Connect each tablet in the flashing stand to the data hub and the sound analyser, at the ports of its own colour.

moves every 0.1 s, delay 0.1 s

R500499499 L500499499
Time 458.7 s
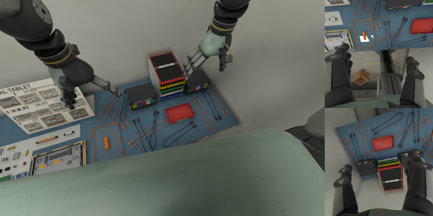C562 R541578338500600500402500479126t500425645i523574647m500574647r477574647e605490302 L445577306499600500598501520126t500576645i523426647m500426647r477426647e387488261

B500500496
B499501486
B498503472
B497505459
B496506448
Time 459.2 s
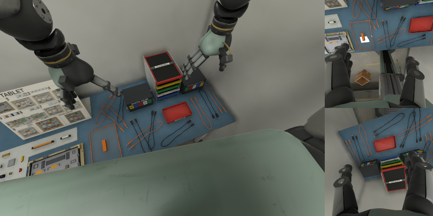C562 R541578338500600499402500479126t500425645i523574647m500574647r477574647e604490304 L445577306499600500598501520126t500576645i523426647m500426647r477426647e387488259

B495506440
B495507431
B495508428
B495508426
B495507429
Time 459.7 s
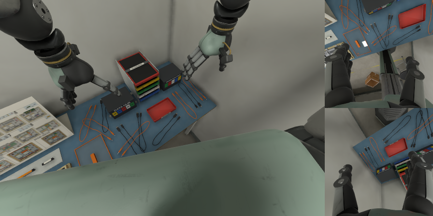C562 R541578338500600499402500479126t500425645i523574647m500574647r477574647e603490305 L445577306499600500598501520126t500576645i523426647m500426647r477426647e386488258

B496507434
L500500498 B496506440
B496505450
B497504461
B498503475
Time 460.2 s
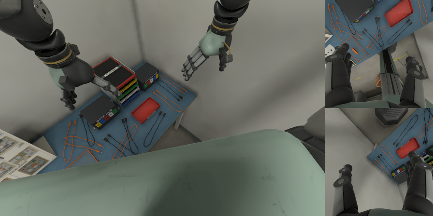C562 R541578338500600499402500479126t500425645i523574647m500574647r477574647e604490304 L445577306499600499598501520126t500576645i523426647m500426647r477426647e386488259

B499501489
hold
hold
hold
hold
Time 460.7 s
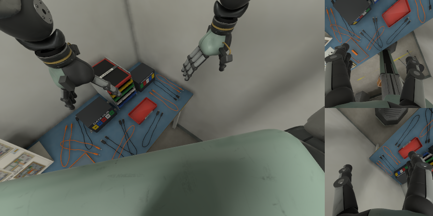C562 R541578338500600499402500479126t500425645i523574647m500574647r477574647e605490302 L445577306499600499598501520126t500576645i523426647m500426647r477426647e387488261

hold
hold
R501499499
R503498500
R505497501501501500500
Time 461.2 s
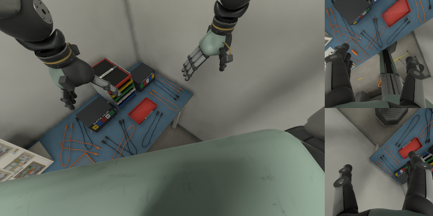C562 R541578338500600500402500479126t500425645i523574647m500574647r477574647e605490302 L445577306499600500598501520126t500576645i523426647m500426647r477426647e387488261

R507497501502502500500
R510496501502502500500e505498492
R512495502502502501500e506497490
R514494503502503501500e508498489
R516493503502504501500e509499488
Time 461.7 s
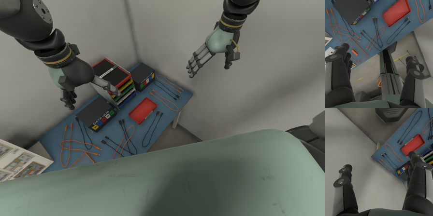C562 R546576340499600502401500483126t500425645i523574647m500574647r477574647e609490298 L445577306499600500598501520126t500576645i523426647m500426647r477426647e387488261

R518493503503504501500e510499487
R519493503503504501500e512500485
R521493502503504502500e513501484
R522493501503504502500e514502482
R522493501504505502500e514503482
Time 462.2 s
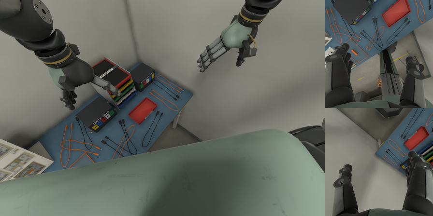C562 R557573343496600508400497491126t500425645i523574647m500574647r477574647e616491290 L445577306499600500598501520126t500576645i523426647m500426647r477426647e387488261

R522494500503505503500e515506481
R523495499503504504500e516508480
R522497499503504504500e516510480
R521498498503504504500e516511481
R520499497503504505500e516513480
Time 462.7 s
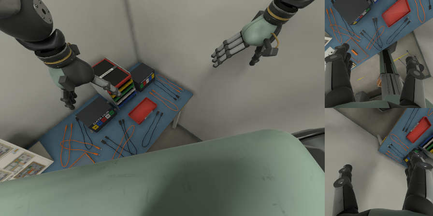C562 R569570344490599514401490499126t500425645i523574647m500574647r477574647e625495278 L445577306499600500598501520126t500576645i523426647m500426647r477426647e387488261

R517500496503503505500e517516481
R514502496503502506500e516519483
R512504496503501507500e515521484
R509506496503501507500e513522487
R505507497502500507500e513524490
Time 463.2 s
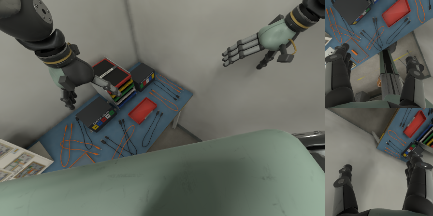C562 R577572343478596520403477502126t500425645i523574647m500574647r477574647e635505268 L445577306499600500598501520126t500576645i523426647m500426647r477426647e386488261

R501508497502498507500e512525493
R497509498502498507500e511526496
R493509498503497508500
R489510499503495508500e508529501
R485509499503494507500e506528505
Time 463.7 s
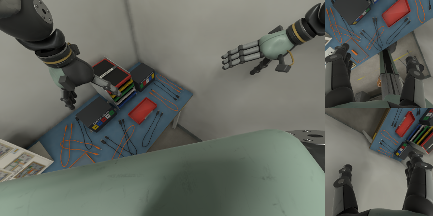C562 R576577343463590523407463497126t500425645i523574647m500574647r477574647e642521264 L445577306499600500598501520126t500576645i523426647m500426647r477426647e386488261

R482508499502493506500e505528510
R478507500503492506500e502528514
R475507501503491506500e501526516
R472505501503490505500e499523520
R470503500504489504500e497519522
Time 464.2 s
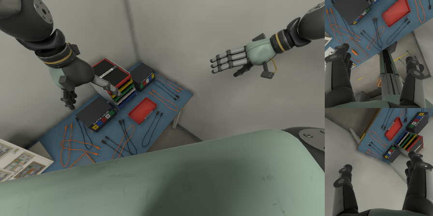C562 R565581343449584520414452481126t500425645i523574647m500574647r477574647e644535269 L445577306499600500598501520126t500576645i523426647m500426647r477426647e386488261

R469502499504488503500
R468501499505488503500
R469500499505488502500e493510524 Le500500500
R469498498505487500500e491505526
R467497497506486499500e489501529
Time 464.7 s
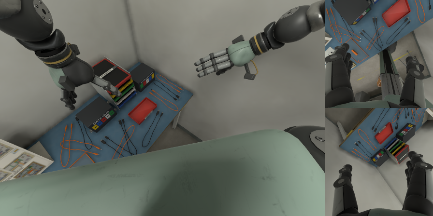C562 R549582343441580515423450460126t500425645i523574647m500574647r477574647e642544280 L445577306499600500598501520126t500576645i523426647m500426647r477426647e387488261

R467497496506486498500e488499530
R472498496505487498500e489495525
R476498495505488497500e488491522
R478497495506489496500e488490522
R481497495506490495500e489489521
